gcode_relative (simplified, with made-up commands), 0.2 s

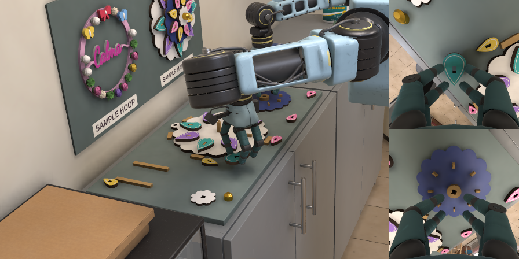R 436 -228 58, -5 7 -100, -81 -58 1, 33, tips 19 -25 131, 19 25 131, -19 24 131, -19 -25 131. L 350 145 58, 0 1 -100, 84 -55 0, 35, tips 18 25 131, 19 -25 131, -19 -18 130, -19 18 130. Base. Camera -179 1299 747, 44 -78 -44, -89 -45 -9

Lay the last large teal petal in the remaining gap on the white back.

T1 G91 G1 X0.4 Y-0.3 Z-0.3 A0.0 B0.0 C0.0 S33.8
T2 G91 G1 X9.3 Y-50.7 Z-0.5 A-0.3 B0.1 C-20.3 S20.2
